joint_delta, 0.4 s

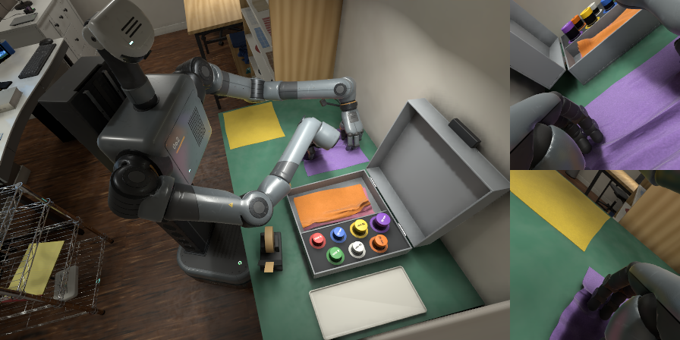R joints 60 2 -62 70 81 -65 -47, 453 234 776, -1 2 -100, -40 92 2, 44, tips 17 17 123, 26 78 124, 6 78 125, -13 40 67. L joints 26 40 -11 82 75 -78 -54, 605 295 776, 1 -2 -100, -43 90 -3, 39, tips 17 -18 123, 26 -75 124, 6 -73 124, -13 -40 67. Torso joints 591. Base. Camera 476 -449 1599, -22 55 -80, 97 19 -13

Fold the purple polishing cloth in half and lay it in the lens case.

R499498499492502500494511t500498500i500499500m500502499r500501501 L502500496495495500499514t500507501i500500500m500499500r500500499 B500500500
